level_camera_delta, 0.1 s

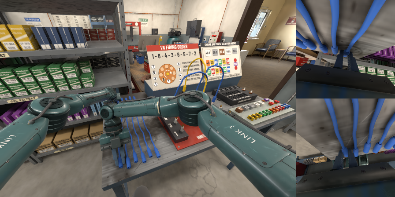R -115 447 211, 16 86 -49, 94 1 33, 15. L -263 447 641, -23 70 68, -95 0 -32, 14. Base. Camera 1342, 0 55 83, 100 0 0

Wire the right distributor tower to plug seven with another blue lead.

R498502500500500501486 L499502500500500500486 B500500500
